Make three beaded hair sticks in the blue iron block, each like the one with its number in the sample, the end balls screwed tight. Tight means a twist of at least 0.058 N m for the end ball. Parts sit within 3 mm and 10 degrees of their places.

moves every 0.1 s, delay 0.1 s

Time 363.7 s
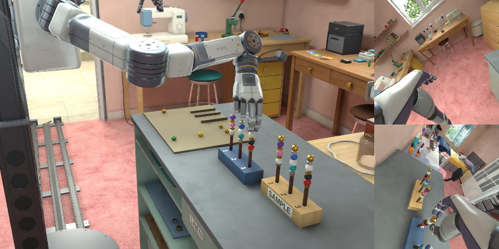C522 R549602515500600500502500400023t515528624i524566625m507567625r490541561l478540556e481555492 L458549723500600500422500437096t515512623i521394624m504394625r487393622l472396602e368537732

Rr500500502
Rr500500502l500500502
Rr500500502
Rr500500502
R500496499r500500502l501500501
R500491499
R500483502500498500500t500499500i500502501e501491498
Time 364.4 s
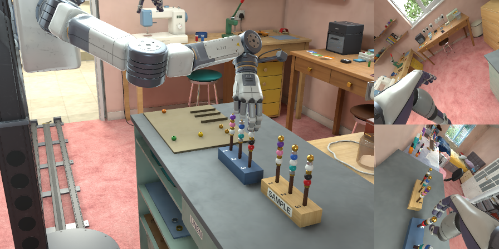C522 R549602515500600500502500400024t515527625i524566625m507567625r490540565l478540559e481555492 L458549723500600500422500437096t515512623i521394624m504394625r487393622l472396602e368537732

R499476506500495500500l500499501e502484497
R499477511500490500500i500501500m500501500e500483495
R498486517500484500500
R498496521500480500500
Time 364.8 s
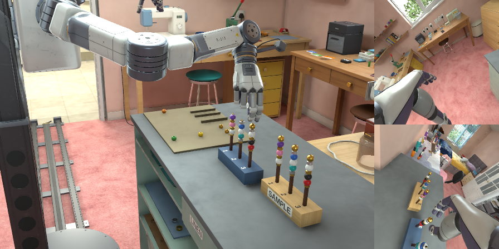C522 R548594516500600500508500400026t514526625i524568626m507567625r490540566l478539560e481550491 L458549723500600500422500437096t515512623i521394624m504394625r487393622l472396602e368537732

R497500523500479500500
R498501522500479500500
R498501523500478500500
R498501522500478500500
